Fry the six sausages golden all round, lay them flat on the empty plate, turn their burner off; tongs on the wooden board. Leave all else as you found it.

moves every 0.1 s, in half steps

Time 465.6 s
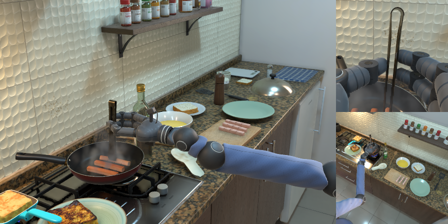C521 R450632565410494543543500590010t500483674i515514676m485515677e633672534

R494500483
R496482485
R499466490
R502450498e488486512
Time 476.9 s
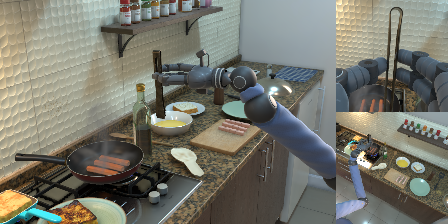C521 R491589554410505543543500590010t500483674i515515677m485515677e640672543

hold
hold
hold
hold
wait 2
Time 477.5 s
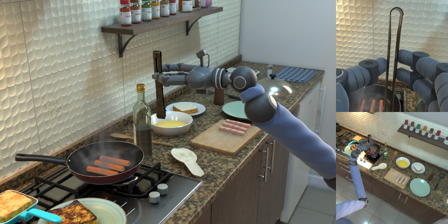C521 R491589554410505543543500590010t500483674i515514677m485515677e640672543

hold
hold
hold
hold
hold
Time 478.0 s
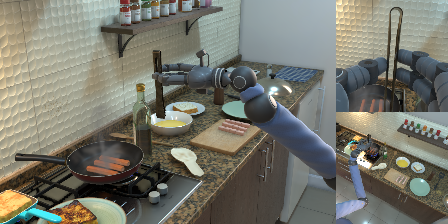C521 R491589554410505543543500590010t500483674i515514677m485515677e640672543

hold
hold
hold
hold
hold
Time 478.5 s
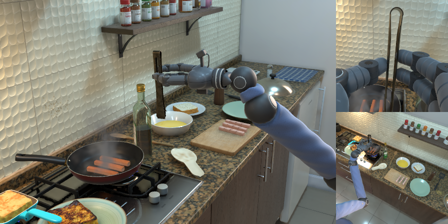C521 R491589554410505543543500590010t500483674i515514677m485515677e640672543

hold
hold
hold
hold
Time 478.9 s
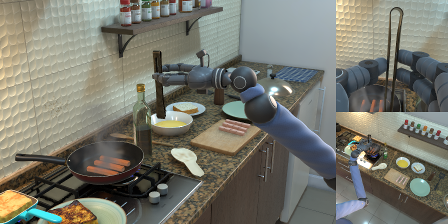C521 R491589554410505543543500590010t500483674i515514677m485515677e640672543

hold
hold
hold
hold
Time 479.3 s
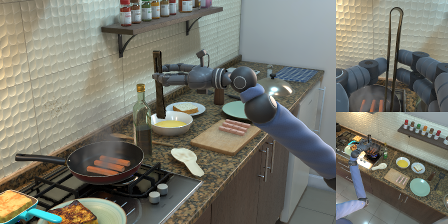C521 R491589554410505543543500590010t500483674i515514677m485515677e640672543

hold
hold
hold
hold
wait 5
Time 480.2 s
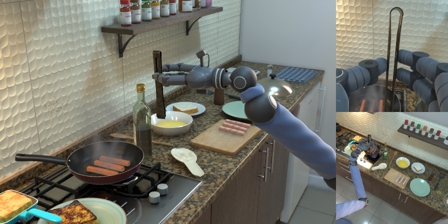C521 R491589554410505543543500590010t500483674i515514677m485515677e640672543

hold
hold
hold
hold
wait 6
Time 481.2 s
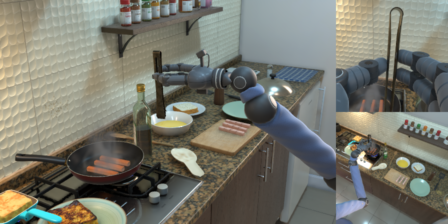C521 R491589554410505543543500590010t500483674i515514677m485515677e640672543

hold
hold
hold
hold
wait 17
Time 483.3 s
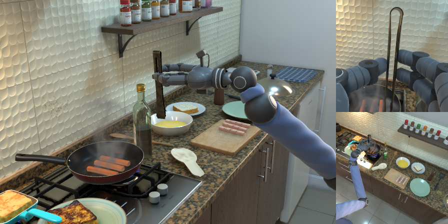C521 R491589554410505543543500590010t500483674i515514677m485515677e640672543

hold
hold
hold
hold
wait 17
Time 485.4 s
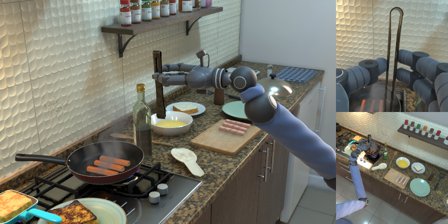C521 R491589554410505543543500590010t500483674i515514677m485515677e640672543

hold
hold
hold
hold
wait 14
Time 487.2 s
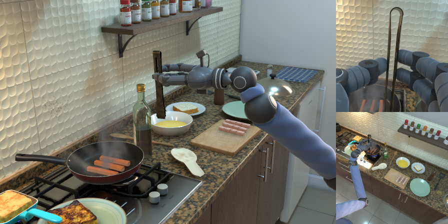C521 R491589554410505543543500590010t500483674i515514677m485515677e640672543

hold
hold
hold
hold
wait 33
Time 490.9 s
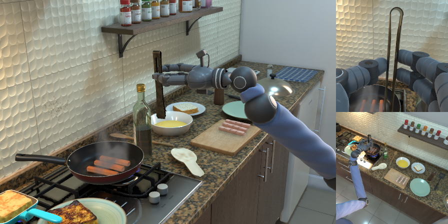C521 R491589554410505543543500590010t500483674i515514677m485515677e640672543

hold
hold
hold
hold
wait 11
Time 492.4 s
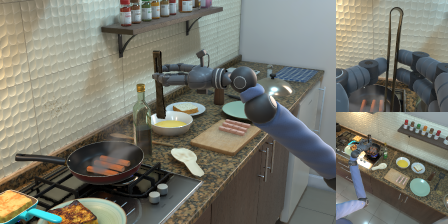C521 R491589554410505543543500590010t500483674i515514677m485515677e640672543

hold
hold
hold
hold
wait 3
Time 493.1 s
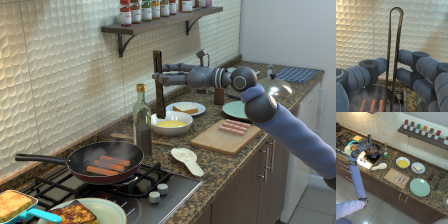C521 R491589554410505543543500590010t500483674i515514677m485515677e640672543

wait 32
Rm500485494
hold
hold
hold
hold
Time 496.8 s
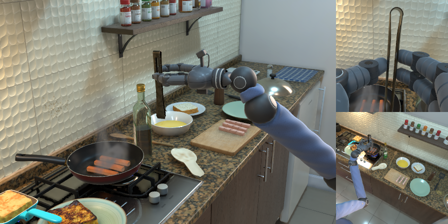C521 R491589554410505543543500590010t500483674i515515677m485515677e640672543

hold
hold
hold
hold
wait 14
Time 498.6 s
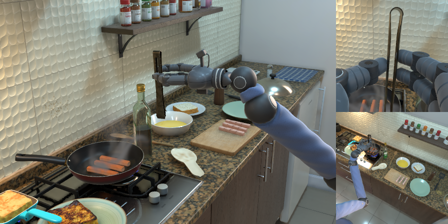C521 R491589554410505543543500590010t500483674i515515677m485515677e640672543

hold
hold
hold
hold
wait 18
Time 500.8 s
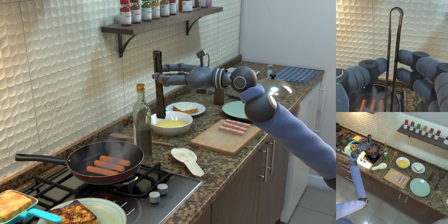C521 R491589554410505543543500590010t500483674i515515677m485515677e640672543

hold
hold
hold
hold
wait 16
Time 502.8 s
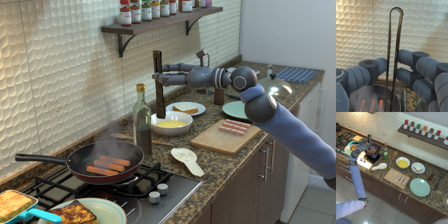C521 R491589554410505543543500590010t500483674i515515677m485515677e640672543

hold
hold
hold
hold
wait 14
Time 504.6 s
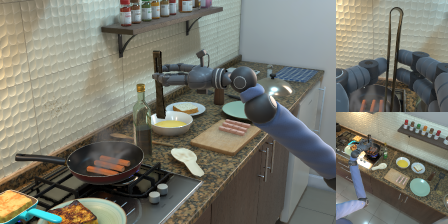C521 R491589554410505543543500590010t500483674i515515677m485515677e640672543

hold
hold
hold
hold
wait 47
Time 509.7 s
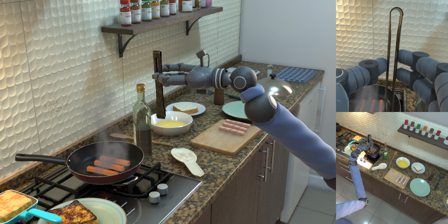C521 R491589554410505543543500590010t500483674i515515677m485515677e640672543

hold
hold
hold
hold
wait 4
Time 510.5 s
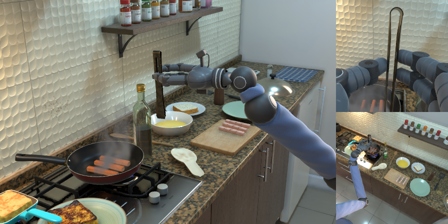C521 R491589554410505543543500590010t500483674i515515677m485515677e640672543

hold
hold
hold
hold
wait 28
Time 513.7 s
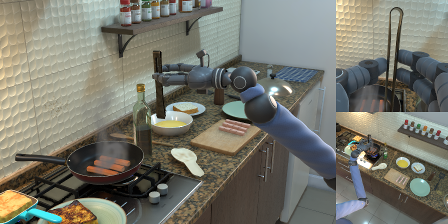C521 R491589554410505543543500590010t500483674i515515677m485515677e640672543

hold
hold
hold
hold
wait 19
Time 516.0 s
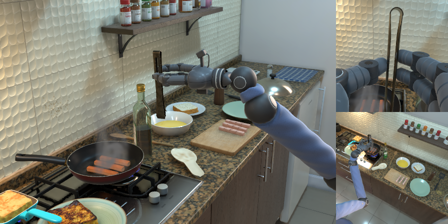C521 R491589554410505543543500590010t500483674i515515677m485515677e640672543

hold
hold
hold
hold
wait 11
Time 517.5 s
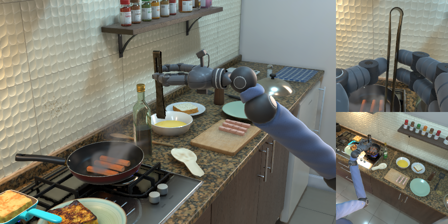C521 R491589554410505543543500590010t500483674i515515677m485515677e640672543

hold
hold
hold
hold
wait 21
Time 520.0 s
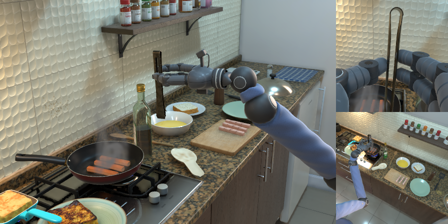C521 R491589554410505543543500590010t500483674i515515677m485515677e640672543

hold
hold
hold
hold
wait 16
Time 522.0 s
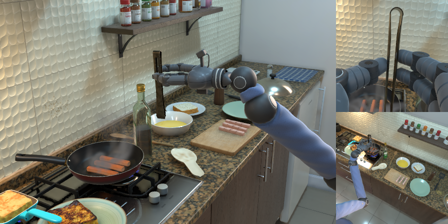C521 R491589554410505543543500590010t500483674i515515677m485515677e640672543

hold
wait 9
R491504493
R477516491
R453534487502500502500
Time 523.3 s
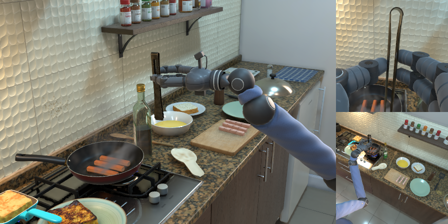C521 R488590553410505543543500590010t500483674i515515677m485515677e639673542

R435548485503500505500e493506481
R426558480503498506500e489504480
R424558479503498506500e485502476
R424560481e480498473
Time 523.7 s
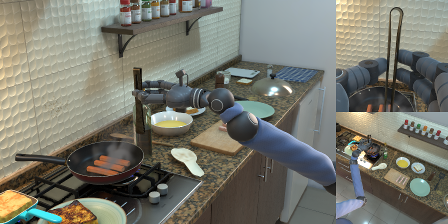C521 R473602550410501543543500590010t500483674i515515677m485515677e636673536

R424560479503500505500e475496474
R424560477503498506500e471494474
R424562481501498506500e469492474
R428560484501498504500e465488475
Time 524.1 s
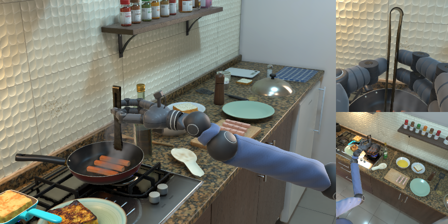C521 R456616547410496542542500591010t500483674i515515677m485515677e630672530

R433558487504500503500e465486477
R448550493502500502500e474488482
R467542502
R488530502
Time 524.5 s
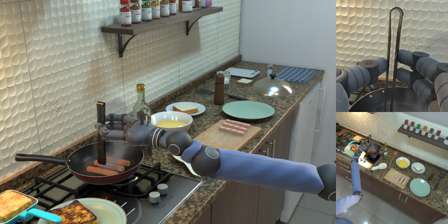C521 R444628546410494542543500591010t500483674i515515677m485515677e625670526

R498522500
R500514498
R501508496
hold
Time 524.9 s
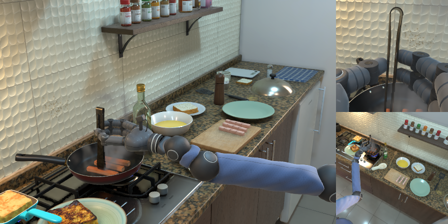C521 R443631547410494542542500591010t500483674i515515677m485515677e625671525

R501500494
R497500492
R496500485t500519491i500483492m500484493
R496502483
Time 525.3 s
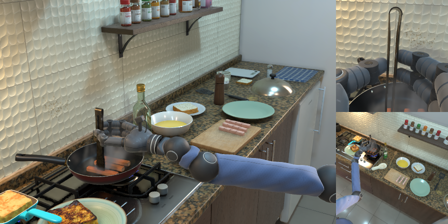C521 R443632545410494542542500591010t500483674i515514676m485516677e624671524

R494504483
R494504483
R496500485
R498484488e490492503
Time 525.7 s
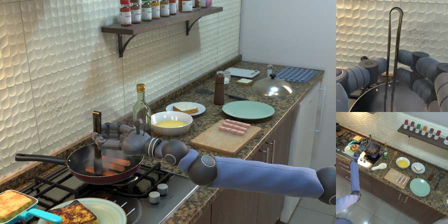C521 R441633543410495542542500591010t500483674i515514676m485515677e623671522

R501468490
R514466502500502500500
R528474514500504500500
R541482524502506500500
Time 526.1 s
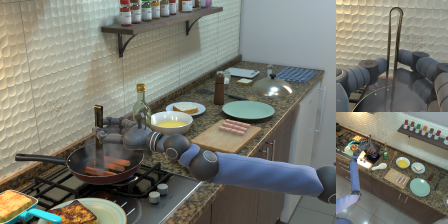C521 R444628543410495544544500590010t500483674i515514676m485515677e624670523

R545490526502506500500
R530496516e516506514
hold
hold
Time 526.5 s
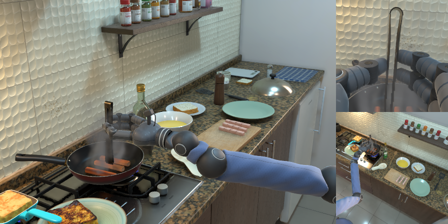C521 R450627547411494546546500589010t500483674i515514676m485515677e628672526

hold
R499498510500502500500
R499502524
R497504536
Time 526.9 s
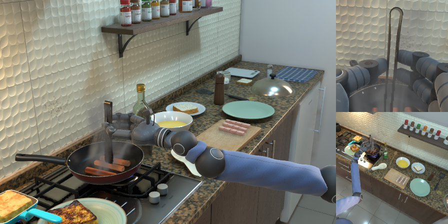C521 R449627550412495547547500588010t500483674i515514676m485515677e628672526

R495506538
R497512522
R499518504e503500506
R501516496e501500504
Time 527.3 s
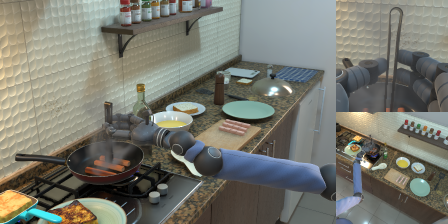C521 R449630556412495546547500588010t500483674i515514676m485515677e628672529

R501506496
hold
R501500494
R497500490
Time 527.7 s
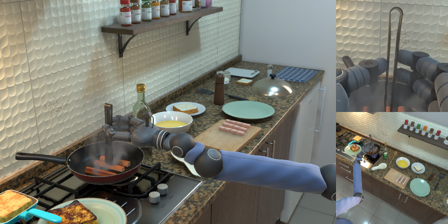C521 R448632555412494547547500588010t500483674i515514676m485515677e628672529

R496500485
R494502483
R494504483
R494504483
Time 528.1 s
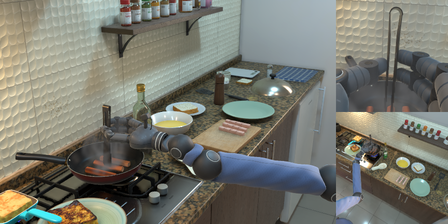C521 R447632553412494546546500589010t500483674i515514676m485515677e627672527

R494502485
R496484487
R499468490
R514466502500498500500e503494519
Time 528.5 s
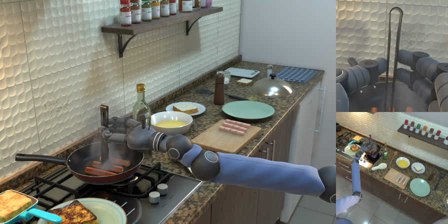C521 R446630551412494547547500588010t500483674i515514676m485515677e626671525

R528474514500494500500
R539484526500494500500
R541490528500494502500
R526494518
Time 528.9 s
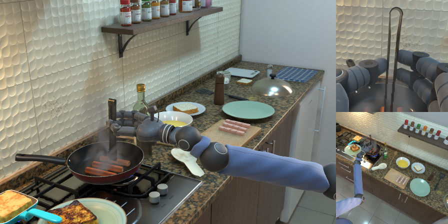C521 R453627556410495543543500590010t500483674i515514676m485515677e633673532

R510496503
hold
hold
hold
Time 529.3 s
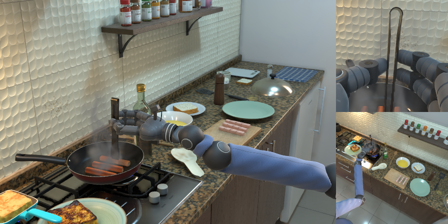C521 R454627556410494543543500590010t500483674i515514676m485515677e634673533

hold
R502496500
hold
hold
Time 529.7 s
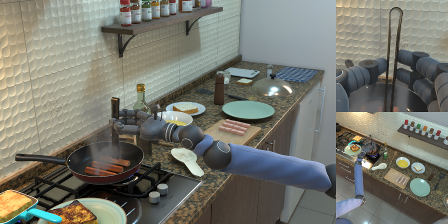C521 R454627557410494543543501590010t500483674i515514676m485515677e634673533

hold
R497500510i500484493
R492502525e495490520
R489504537
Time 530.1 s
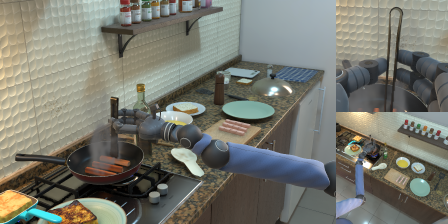C521 R453628561410494543543500590010t500483674i515514676m485515677e634673535

R486506541
R490512525
R497518506502498498500
R503514496
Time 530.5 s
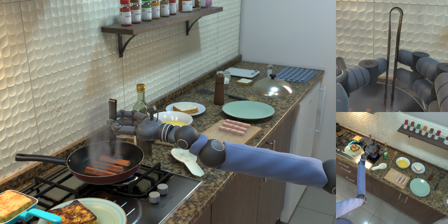C521 R451631565409494542542499591010t500483674i515514676m485515677e634672537

R503504496500500500500
R501502496
R499502494
R497500492
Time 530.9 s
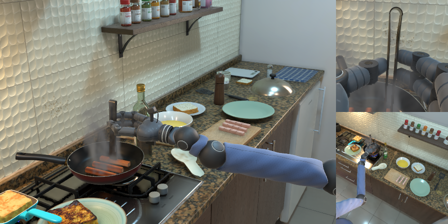C521 R451632565409494542542500591010t500483674i515514676m485515677e634672537

R496500487
R496502483
R495504481
R494504483
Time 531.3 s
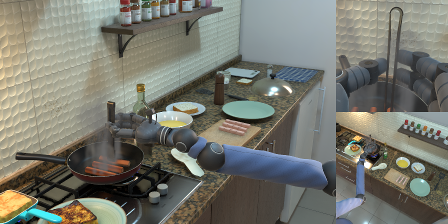C521 R449633562409494542542500591010t500483674i515514676m485515677e632672535

R494502483e492496497
R496484487
R499466490
R505448497
